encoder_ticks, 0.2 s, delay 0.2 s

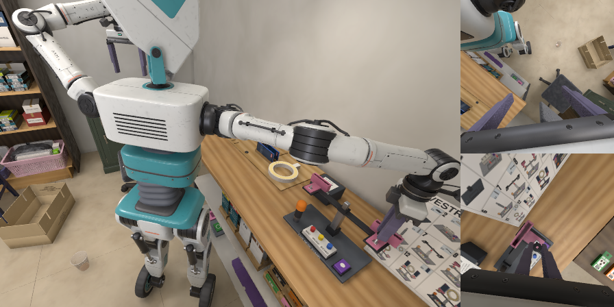R joints 70 135 -93 60 -68 82 33, -98 -768 203, 0 0 -100, -94 35 0, 22. L joints -11 134 45 100 -40 104 -141, 338 281 473, 0 0 -100, 0 100 0, 128. Torso joints 400. Base. Camera -566 -356 720, 82 13 -56, 19 -98 6
2841,3589,985,2730,1269,2983,2422,22,1924,3578,2560,3184,1589,3229,443,128,400,0,0,2048

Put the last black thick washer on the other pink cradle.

2843,3589,980,2734,1267,2978,2424,14,1924,3578,2560,3184,1589,3229,443,128,400,0,0,2048
